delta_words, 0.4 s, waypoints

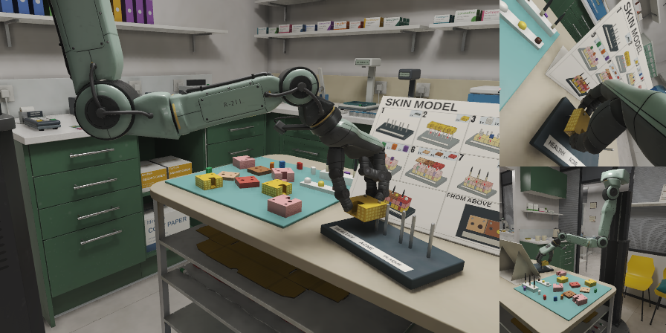R 226 266 714, 17 93 -32, 88 0 47, 51, tips 20 20 149, 30 89 150, 8 89 150, -13 51 67. Base. Camera 347, 0 27 96, 100 -1 0

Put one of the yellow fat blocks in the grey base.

R down 29 tipaway 0 close 14t500520497i499490498m500489497r500499501 B500500500
